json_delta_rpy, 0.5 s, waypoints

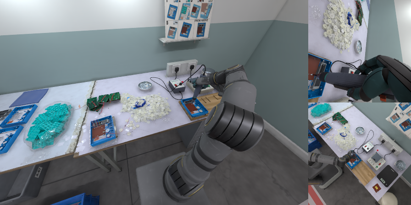R 432 -284 190, 44 -34 -83, 65 76 3, 30, tips 12 16 105, 20 58 105, 5 59 105. Base. Head -17 45. Camera 17 134 574, 68 -21 -71, -29 -96 0

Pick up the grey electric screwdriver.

{"arm": {"position": {"x": -0.2, "y": 0.2, "z": 0.9}, "rotation": {"roll": -0.7, "pitch": -0.5, "yaw": 0.3}, "grip": 0.19, "thumb": {"thumb_x": 2.7, "thumb_y": 28.0, "thumb_z": -8.0}, "index": {"index_x": -2.2, "index_y": -14.8, "index_z": -4.8}, "middle": {"middle_x": -0.1, "middle_y": -12.1, "middle_z": -4.5}}, "base": {"forward": 0.3, "left": 0.2, "turn_left": 0.0}}
